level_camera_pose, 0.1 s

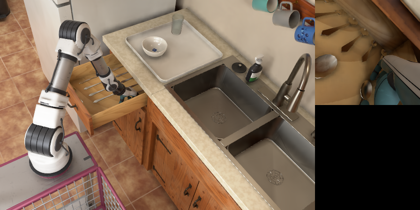R -58 1401 1185, 3 99 -12, 82 4 56, 30, tips 16 16 107, 16 79 108, 6 44 67, -10 41 59. Camera 2121, 6 76 64, 100 -7 0
R486850546503599488582504556030t500500500i500500500m500500500r500500500

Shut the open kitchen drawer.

R486850546503599488582504556031t500499500m500500506r500499506
